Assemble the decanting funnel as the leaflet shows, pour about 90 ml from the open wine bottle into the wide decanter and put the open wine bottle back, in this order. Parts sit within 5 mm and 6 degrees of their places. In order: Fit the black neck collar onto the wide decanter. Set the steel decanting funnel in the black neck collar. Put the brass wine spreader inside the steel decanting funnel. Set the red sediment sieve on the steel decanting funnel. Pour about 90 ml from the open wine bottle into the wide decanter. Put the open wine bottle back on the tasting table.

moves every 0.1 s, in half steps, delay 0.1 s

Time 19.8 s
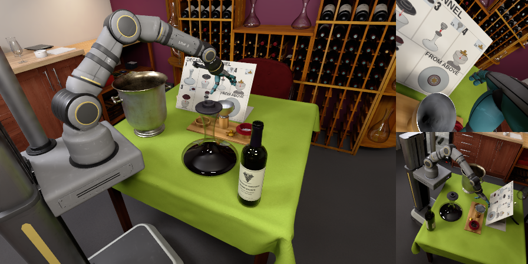C533 R524600484500600499576500565081t513470590i518608591m503609592e445523426

hold
R501498498
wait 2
R499508497
R499520497
R500540496
R500558496502500501500
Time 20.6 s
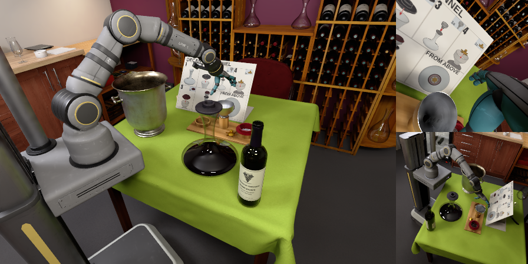C533 R524601484500600500576500565081t513470590i518608591m503609592e445523425

R500574496
R500578496
R502568496
R501552498
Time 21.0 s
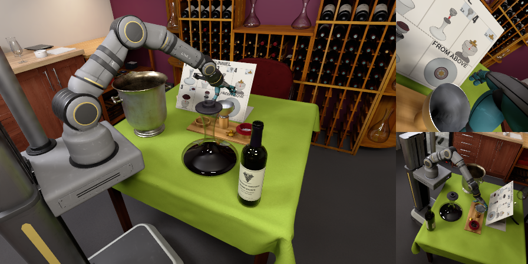C533 R524613484500600500576500565081t513470590i518608591m503609592e449527426

R501534498
R500520500
hold
R501502498
